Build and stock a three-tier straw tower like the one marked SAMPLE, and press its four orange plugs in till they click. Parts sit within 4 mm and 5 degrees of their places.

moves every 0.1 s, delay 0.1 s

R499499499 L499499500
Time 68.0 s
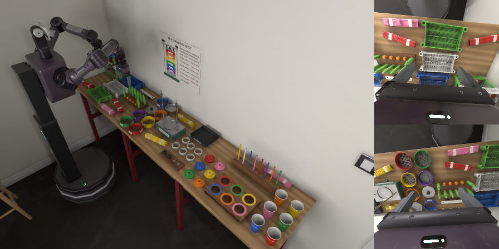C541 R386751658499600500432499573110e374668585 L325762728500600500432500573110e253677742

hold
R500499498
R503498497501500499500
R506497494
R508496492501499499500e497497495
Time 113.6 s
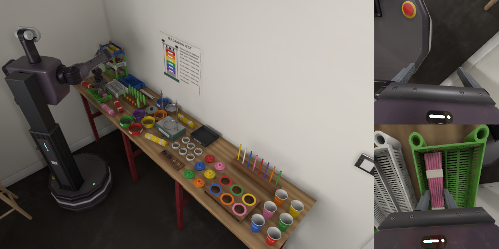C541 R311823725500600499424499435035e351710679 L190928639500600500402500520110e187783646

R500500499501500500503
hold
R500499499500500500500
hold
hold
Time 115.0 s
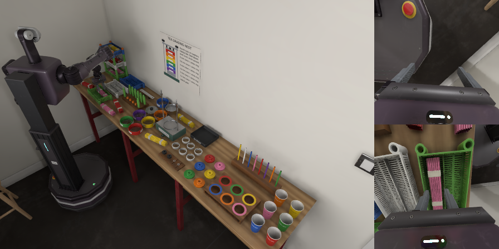C541 R312813722500600500424500435038e355705677 L190928639500600500402500520110e187783646

R520491454500498500500e531490475
R521492450500498500500e533489470
R520493449500497500500e534498466
R520494449499497500500e533505463
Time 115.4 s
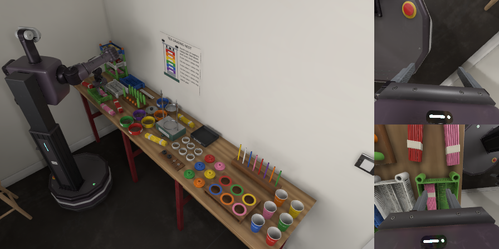C541 R321809703500600501426500432046e368701666 L191928639500600500402500520110e187783646

R520493450499497500500e532506459
R520493452e529510456
R519494454500498500500
R516496460500498500500
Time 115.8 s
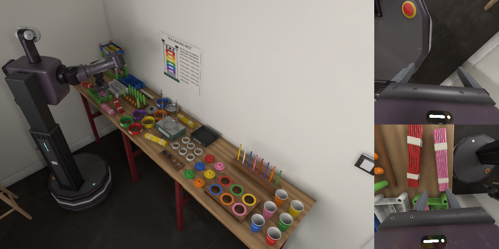C541 R330807682500600500429500430046e383703648 L190928639500600500402500520110e187783646

R512496468500498500500
R508498478
R504499488
R501499494
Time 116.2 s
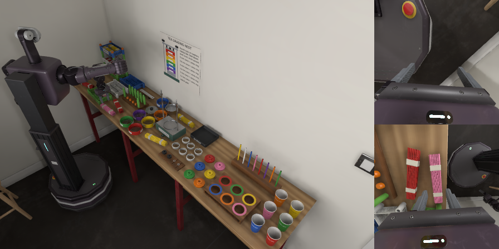C541 R335805670500600501430500428046e390706631 L190928639500600500402500520110e187783646

R500499498
hold
hold
R500506499
R501515499
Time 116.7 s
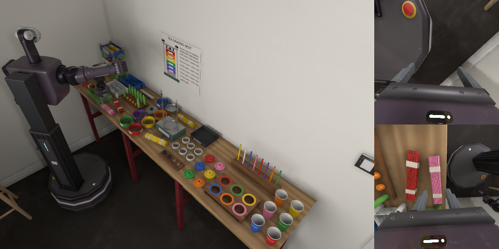C541 R335805669500600500431500428046e390706630 L190928639500600500402500520110e187783646

R501525500e500515507
R500532500e498519507
R500531499500500500500e498519506
R500525499e498515505
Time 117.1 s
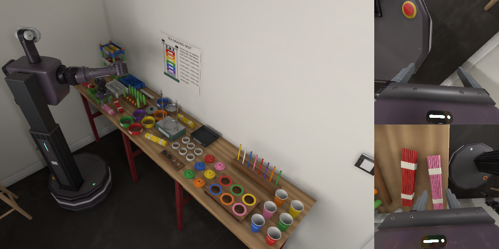C541 R336816669500600500430500428046e390712633 L191928639500600500402500520110e187783647

R499516499
R499509499
R500504499
hold
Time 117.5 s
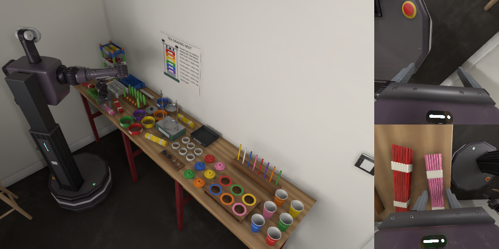C541 R336824669500600500430500428046e389716634 L191928639500600500402500520110e187783647

hold
R499499500500500500487
hold
hold
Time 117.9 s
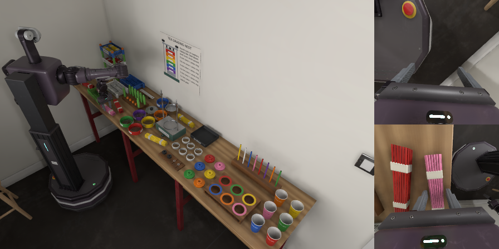C541 R336824669500600500431500428046e389716634 L190928639500600500402500520110e187783647

hold
hold
hold
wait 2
R499490499
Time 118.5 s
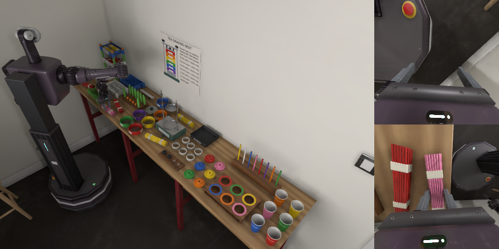C541 R336824669500600500431500428035e389716635 L191928639500600500402500520110e187783647

R499480501
R496467507500501500500
R491458515
R485461527500502499500
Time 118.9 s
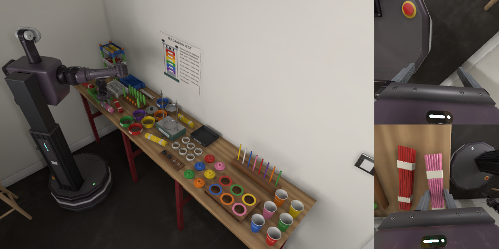C541 R335816671500600500430500428035e389714633 L191928639500600500402500520110e187783647

R480469537500503499500e485484539
R477478544500503500500e480485544
R476485546500503500500
R476491545500503500500e473489542
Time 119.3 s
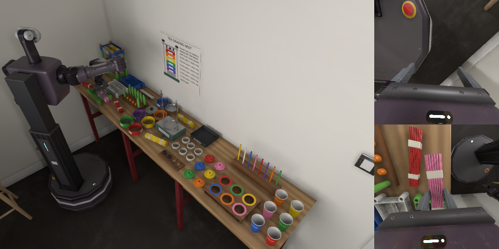C541 R327802686500600500428500431035e383707647 L190928639500600500402500520110e187783647

R477495543500503500500e470487539
R480498537e474493531
R484500529501502500500e478498523
R490501519
